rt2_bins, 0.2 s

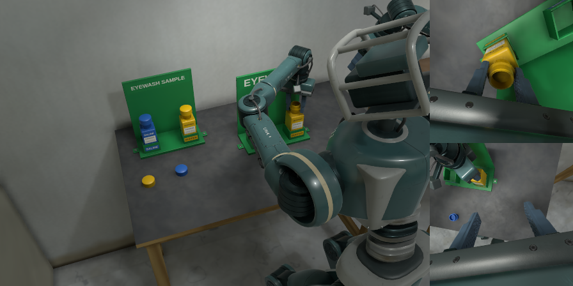R 326 -242 350, 41 6 -91, 13 -99 -1, 73. L 471 -124 134, -1 0 -100, 82 57 -1, 41. Base. Camera -393 670 997, 66 -35 -66, -51 -86 -6

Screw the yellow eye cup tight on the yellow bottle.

0 128 128 128 128 128 128 87 128 128 128 128 128 186 137 128 128 128
